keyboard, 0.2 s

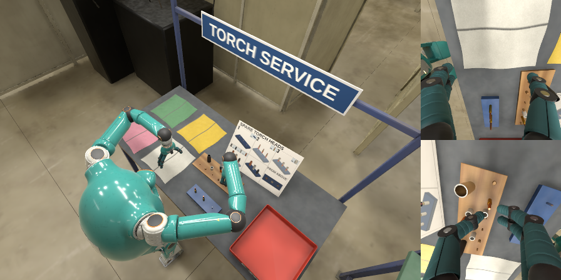R 93 1206 577, 0 100 0, -43 0 -90, 22, tips 0 -20 146, 12 19 146, -12 19 147. L -238 1178 701, 0 100 -1, 77 1 64, 126, tips 0 75 145, 12 -74 147, -12 -74 147. Base. Camera 2166, 0 82 58, 100 0 0

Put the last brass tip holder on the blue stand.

R> d5 f4 w5
